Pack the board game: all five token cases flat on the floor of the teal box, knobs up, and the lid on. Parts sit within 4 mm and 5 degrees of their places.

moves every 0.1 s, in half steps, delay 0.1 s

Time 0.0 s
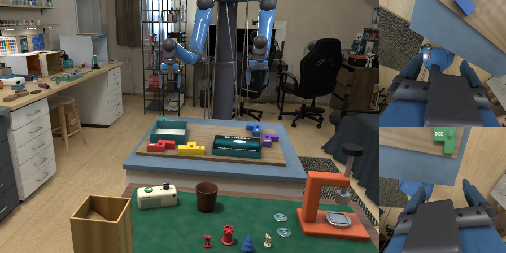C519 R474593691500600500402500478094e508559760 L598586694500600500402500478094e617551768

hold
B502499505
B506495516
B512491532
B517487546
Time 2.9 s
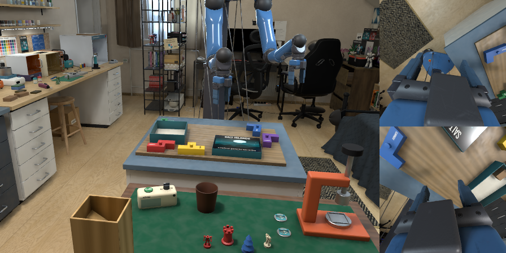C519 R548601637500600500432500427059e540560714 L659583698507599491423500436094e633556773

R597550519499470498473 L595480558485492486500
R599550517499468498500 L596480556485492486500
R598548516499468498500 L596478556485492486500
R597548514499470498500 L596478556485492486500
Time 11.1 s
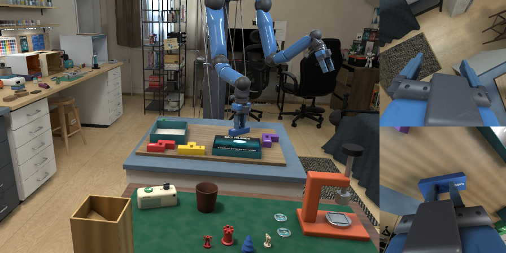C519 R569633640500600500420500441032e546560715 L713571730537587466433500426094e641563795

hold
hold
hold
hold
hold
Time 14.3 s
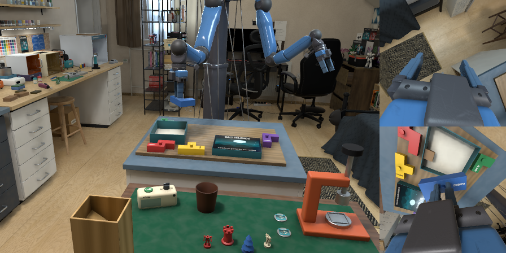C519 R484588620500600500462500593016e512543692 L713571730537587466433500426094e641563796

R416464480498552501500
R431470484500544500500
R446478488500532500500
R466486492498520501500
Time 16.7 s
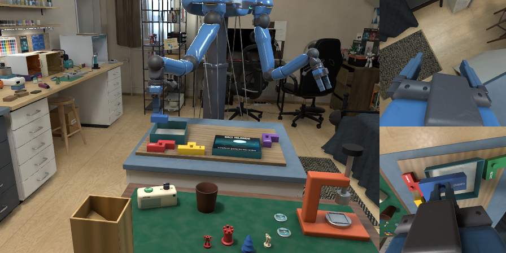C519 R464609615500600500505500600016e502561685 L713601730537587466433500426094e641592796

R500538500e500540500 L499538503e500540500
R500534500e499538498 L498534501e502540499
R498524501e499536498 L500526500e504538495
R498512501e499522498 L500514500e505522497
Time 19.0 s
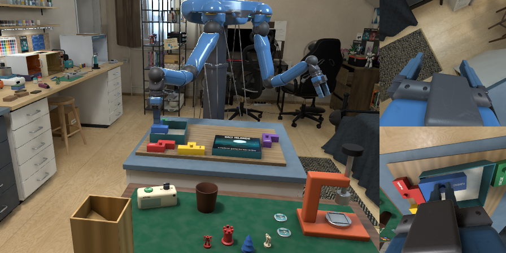C519 R464621615500600500505500600016e502571685 L713610730537587466433500426094e641602796

R496508498
R495508496
R495508496
R497508499
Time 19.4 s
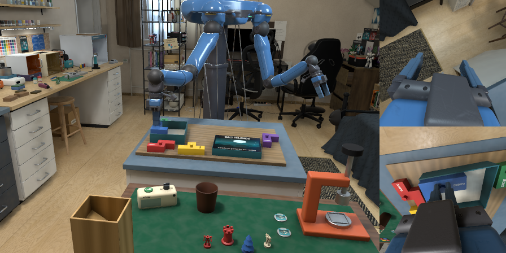C519 R463623615500600500505500600016e501570685 L713610730537587466433500426094e641602796

R500510500
R500512500
R500510500
R500510500
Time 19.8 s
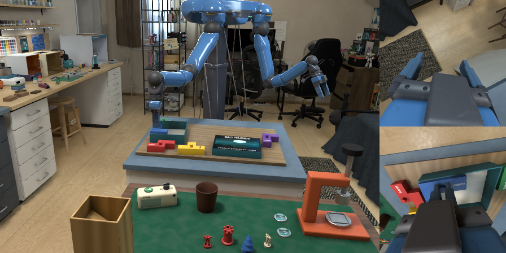C519 R463626615500600500505500600016e501570685 L713610730537587466433500426094e641602796

R500510500
R500510500
R500510500
R500510500
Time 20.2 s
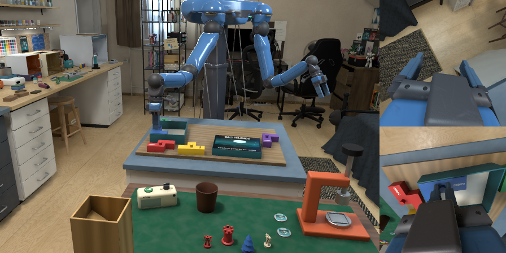C519 R463628615500600500505500600016e501570685 L713610730537587466433500426094e641602796

R500510500
R500510500
R500510500
R500510500
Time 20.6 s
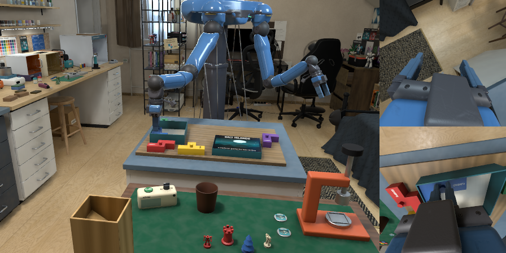C519 R463631615500600500505500600016e501570685 L713610730537587466433500426094e641602796

R500508500
R500506500
hold
hold
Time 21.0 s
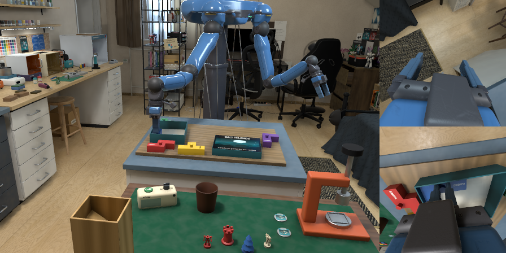C519 R463632615500600500505500600016e501570685 L713610730537587466433500426094e641602796

hold
R500500500499500498510
R500500500499500498508
R500500500500500500500
hold
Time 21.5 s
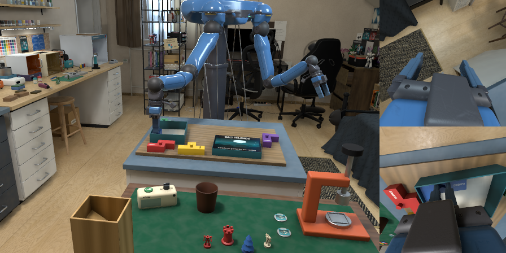C519 R463632615500600500505500600023e501570685 L713610730537587466433500426094e641602796

hold
hold
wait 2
R499480503
R503462501500498500500
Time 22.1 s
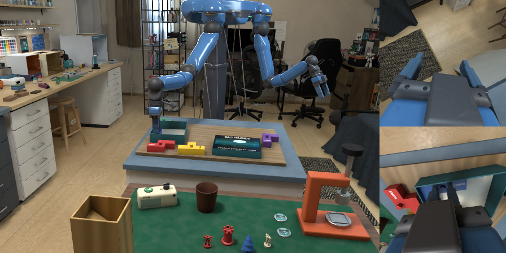C519 R463631615500600500505500600024e501571685 L713610730537587466433500426094e641602796

R516454499500492500500
R533456499500484500508
R559472498500472500500 L500500500
R583492497502462499500
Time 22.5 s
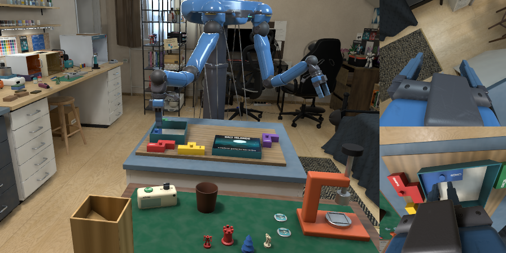C519 R470622614500600499493501600024e505574686 L713610730537587466433500426094e641602796

R601500496502452499500
R612500494500446500500
R616500496500446500500
R616500496502446499500
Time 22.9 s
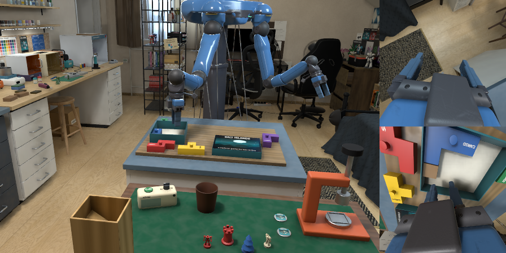C519 R494622613500600500456500590032e517581688 L713610730537587466433500426094e641602795

R616500496502444499500
R616500496500444500500
R616500496499444498500
R615500494501446497500
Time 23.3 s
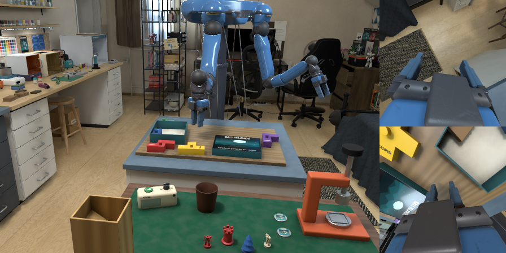C519 R520622612500600500422500563032e529584689 L713610730537587466433500426094e641602795

R615498494502446499500
R616498496500444500500
R618500495500444500500
R616500496500446500500
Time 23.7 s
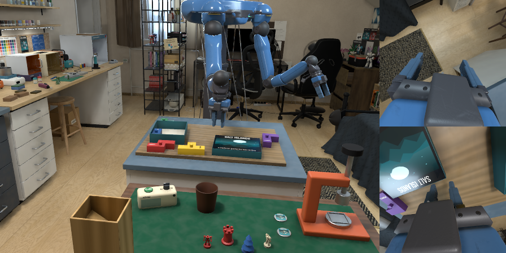C519 R545622611500600500403500525032e540583688 L713610730537587466433500426094e641602795

R615498494499446498500
R615498494501446497500
R616498496502446499500
R614498497500446500500
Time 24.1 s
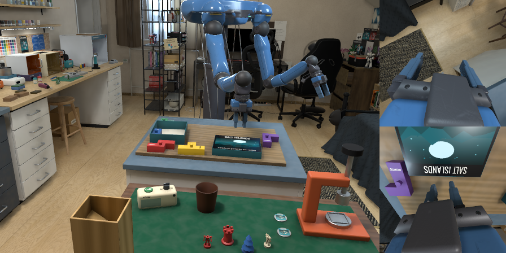C519 R571622610500600501401500484032e552579686 L713610730537587466433500426094e641602796

R609496496499448498500
R599496496499452498500
R580504496499462498500
R561512497500470500500
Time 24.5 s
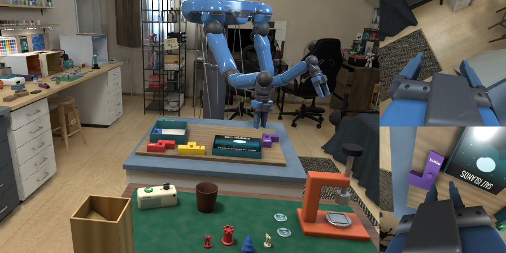C519 R592622609500600500413500450032e562572683 L713610730537587466433500426094e641602796

R539510497500480500500
R522502500499490498500
R507502500
hold
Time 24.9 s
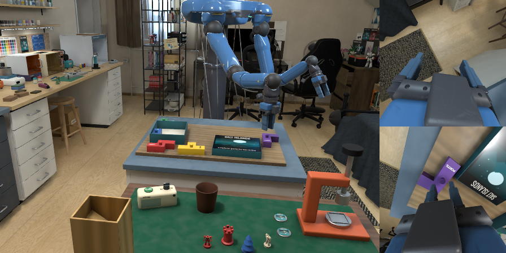C519 R598624609500600500419500442032e565569682 L713610730537587466433500426094e641602796

R500502500
hold
hold
hold
R500506500
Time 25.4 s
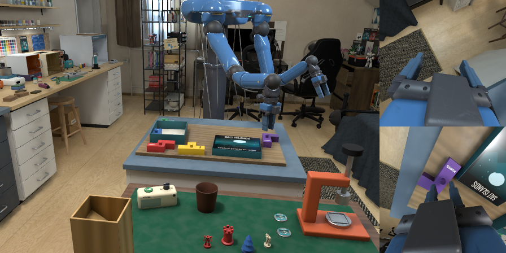C519 R598624609500600500419500442032e565569682 L713610730537587466433500426094e641602796

R500516500
R500524500
R497528499
R497528499
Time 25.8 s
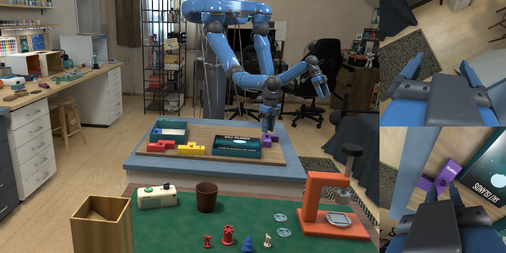C519 R598628609500600500419500442032e565569682 L713610730537587466433500426094e641602796

R500524500
R501516502
R500508500
R500504500
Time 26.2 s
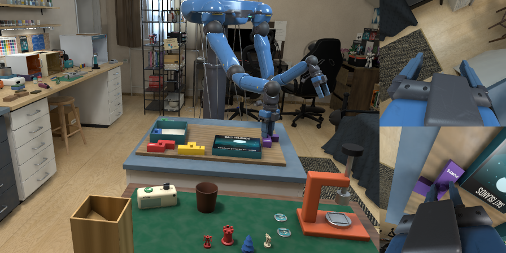C519 R598633609500600500419500442032e565569682 L713610730537587466433500426094e641602796

hold
R500500500
R500500500500500500468
hold
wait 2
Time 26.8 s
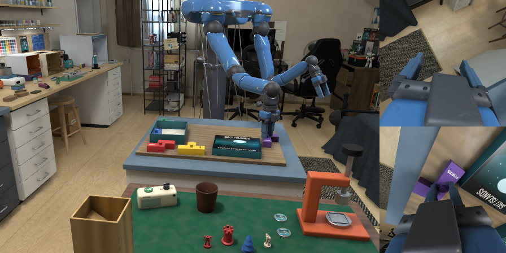C519 R598634609500600500419500442032e566569681 L713610730537587466433500426094e641602796

hold
hold
hold
hold
R498478501
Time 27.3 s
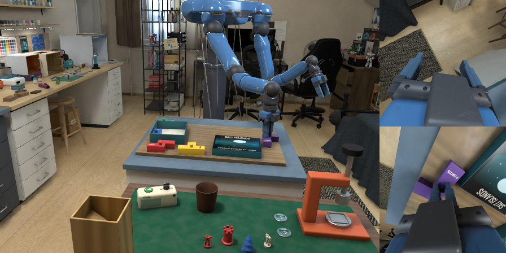C519 R598634609500600500419500442016e566569681 L713610730537587466433500426094e641602796

R498456501
R500442500
R498438501
R485448503500506500500
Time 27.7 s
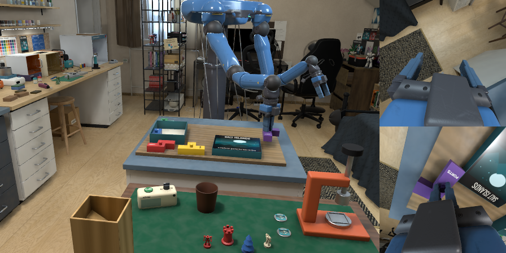C519 R598624609500600500419500442016e565570682 L713610730537587466433500426094e641602796

R468466503501512502500
R443486502501520502500
R422496502500528500500
R404500505500534500500
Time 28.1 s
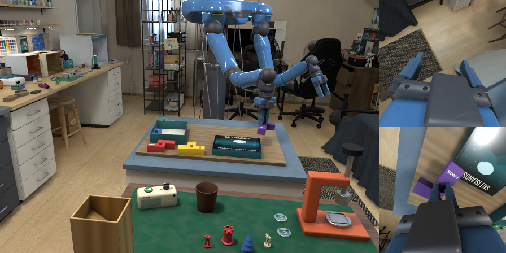C519 R587618609500600500411500455016e559574683 L713610730537587466433500426094e641602796

R395498506500538500500
R391498507500540500500
R390500505500540500500
R390500505501538502500
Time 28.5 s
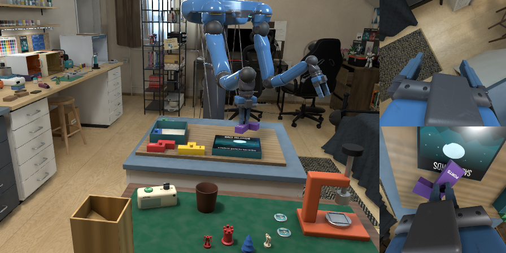C519 R566618610500600500402500479016e551579686 L713610730537587466433500426094e641602795

R391498507501538502500
R391498507500540500500
R391498504500540500500
R391500504500540500500
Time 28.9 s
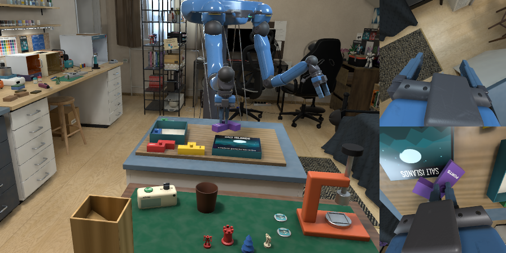C519 R542618611500600500400500509016e540583688 L713610730537587466433500426094e641602796

R391500507500540500500
R391498507500538500500
R391498507501538502500
R391498504501540502500
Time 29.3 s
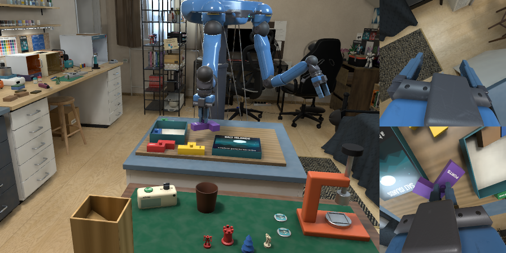C519 R515618613500600500409500542016e526583688 L713610730537587466433500426094e641602796

R392498505498540501500
R397496505498538501500
R409496504500534500500
R425502503500526500500
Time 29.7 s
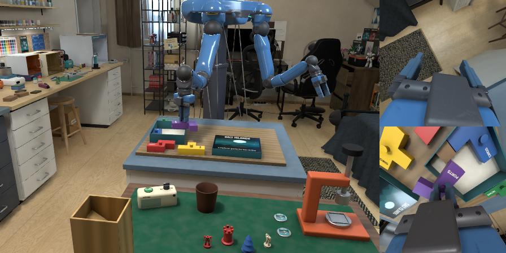C519 R492617614501600500425500566016e516579687 L713610730537587466433500426094e641602796

R442508503498520501500
R463506503498514501500
R481500501500508500500
R491500501
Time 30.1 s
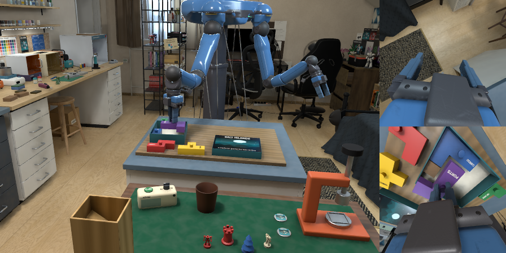C519 R483619614500600500433501574016e512578687 L713610730537587466433500426094e641602796

R497502499
hold
hold
hold
hold
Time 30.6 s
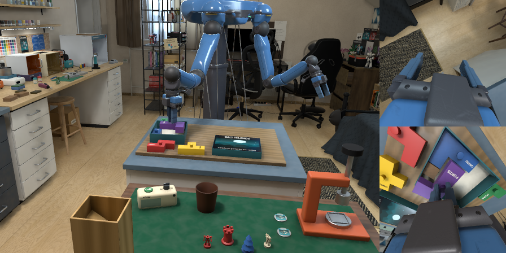C519 R483619614500600500433500574016e511577687 L713610730537587466433500426094e641602796

R501500502
R501504502
R501508502
R501508502
R500510500
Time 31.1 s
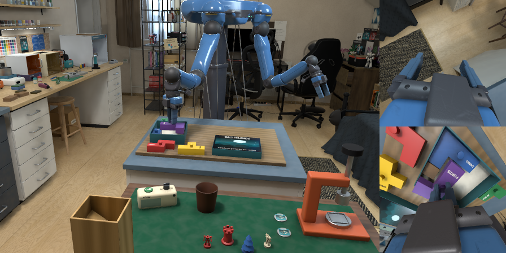C519 R483620614500600500433500574016e511578687 L713610730537587466433500426094e641602796

R500510500
R503508501
R504506499
R504508499
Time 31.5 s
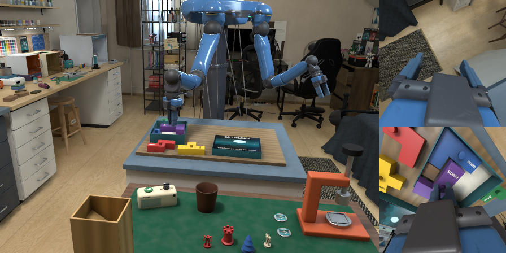C519 R483623614500600500433500574016e512578687 L713610730537587466433500426094e641602796

R503510501
R501510502498500501500
R500510500
R500510500500500500500
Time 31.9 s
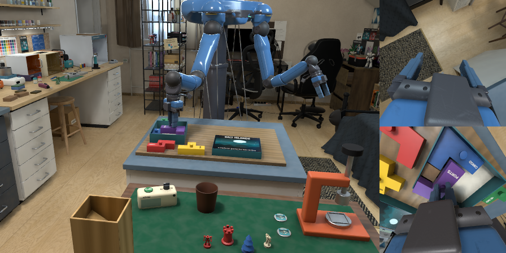C519 R484625614500600499433500574016e512579688 L713610730537587466433500426094e641602796

R500510500
R500510500
R501510502
R501510502
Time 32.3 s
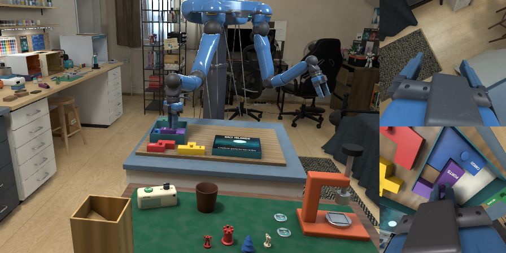C519 R484627614500600499433500574016e512579688 L713610730537587466433500426094e641602796

R500510500
R499510498
R499508498
R499508498
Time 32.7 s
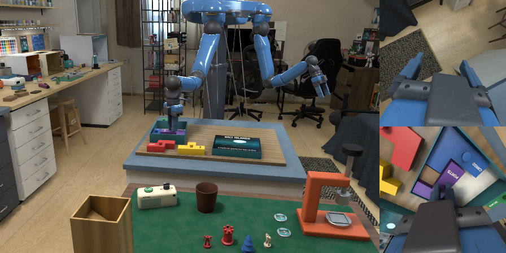C519 R484630614500600499433500574016e512579688 L713610730537587466433500426094e641602796

R499510498
R499508498
R500506500
hold
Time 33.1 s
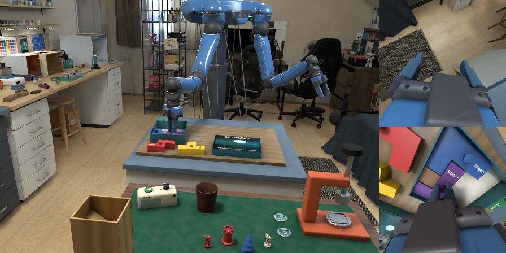C519 R483632613500600500433500574016e512579688 L713610730537587466433500426094e641602796

R500502500
hold
hold
R500498500500500500510
R500498500500500500508
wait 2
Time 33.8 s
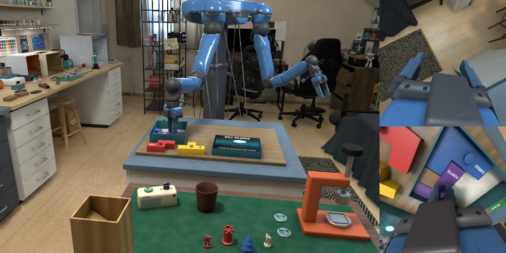C519 R483633613500600500433500574016e512579688 L713610730537587466433500426094e641602796

hold
hold
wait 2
R498498501 L500496500
R499486503e500486500 L500486500e500486500
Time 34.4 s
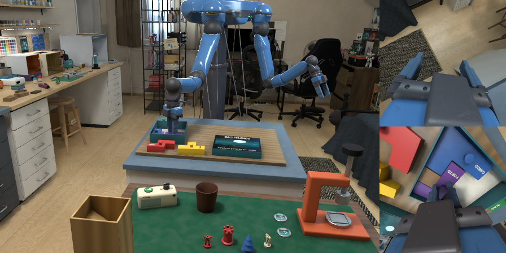C519 R483632613500600499433500574024e512579688 L713610730537587466433500426094e641602796

R500470500e500470500 L500470500e500470500
R500458500e500460500 L500458500e500460500
R501450502e500458500 L499448503e503458498
R501450502e500458500 L501448502e503458498
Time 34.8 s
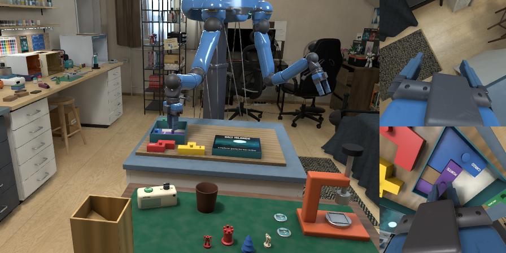C519 R483625613500600499433500574024e512571688 L713603730537587466433500426094e642594795

R500454500e499458498 L500454500e502458499
R500458500e499458498 L500460500e500460500
R500462500e500458500 L500462500e498460501
R500458500e500458500 L500458500e500458500
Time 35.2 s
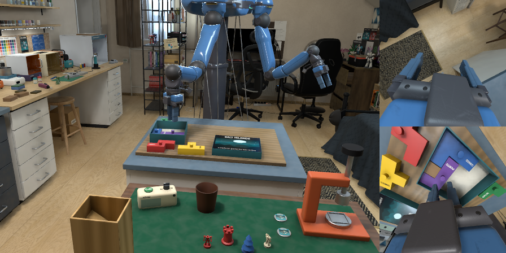C519 R483615613500600499433500574024e512562688 L713593730537587466433500426094e642585795

R498458501e500458500 L500458500e500458500
R498460501e500458500 L500460500e498460501
R500464500e500460500 L498464501e497460502
R500472500e500460500 L498472501e495462506
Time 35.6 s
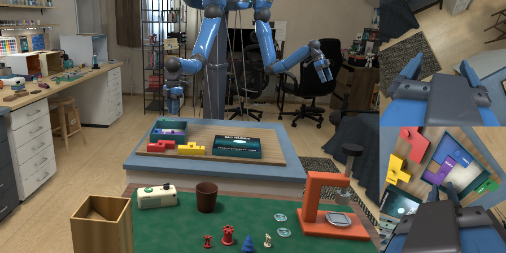C519 R483606614500600499433500574024e512553688 L713584730537587466433500426094e642575795

R500486500 L500486500
hold
hold
hold
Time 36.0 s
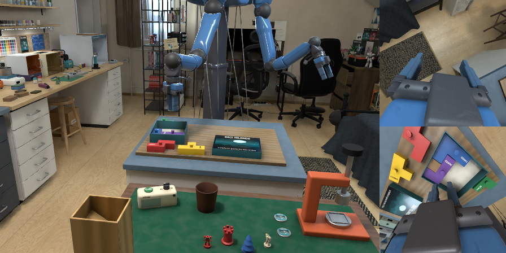C519 R483604614500600499433500574024e512550688 L713581730537587466433500426094e641573796

hold
hold
B495504500
B487512500
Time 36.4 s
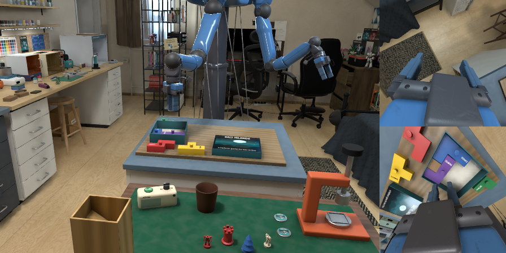C519 R483604613500600499433500574024e512550688 L713581730537587466433500426094e641573795

B481518500
B480518500
B486513500
B494505499
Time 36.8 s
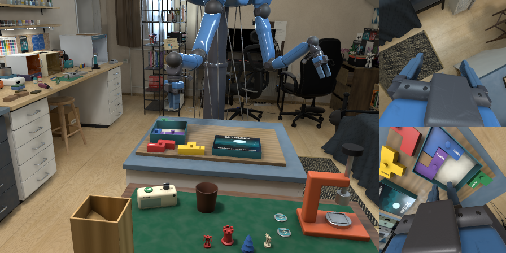C519 R484602626500600499433501574024e513550699 L714581743537586466433499426094e642573807

B499497499
B498492498
B496490497
B493487496
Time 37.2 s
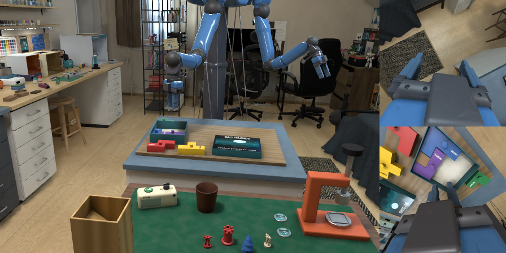C519 R482604624500600500433500575024e512550699 L712582739537587466433500426094e641573806

B491484495
B489482494
B487479493
B486475492
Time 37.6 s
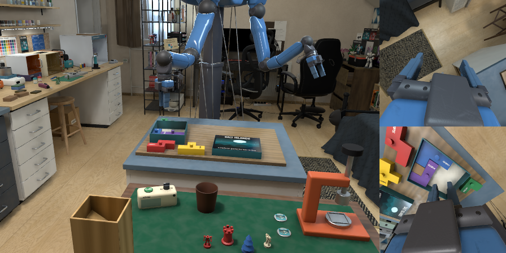C519 R468603626500600499435500576024e499550699 L701581737536587465431499427094e630573803

B486472491
B484470490
B482467490
B481465489
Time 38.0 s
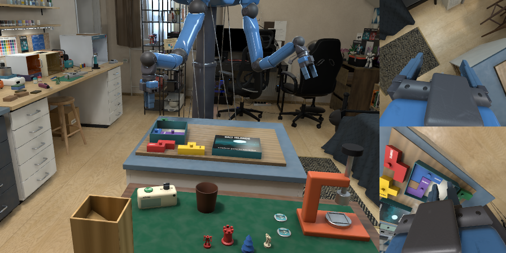C519 R448604625500600500437500578024e481550699 L684582729535587465429500429094e615573799

B480464488
B478462488
B478460488
B478459487
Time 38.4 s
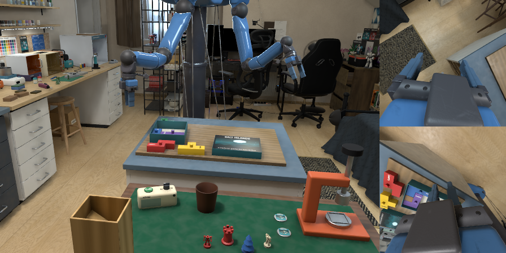C519 R426603628500600499440500580024e464550699 L665581724534587463427500432094e601573796

B477458486
B476457486
B475456486
B475456486
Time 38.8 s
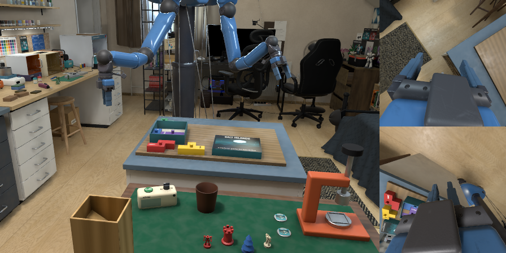C519 R397604630500600500443500582024e439550701 L640581717532587462424500435094e580573791

B475456486
B476456486
B476457486
B477458486
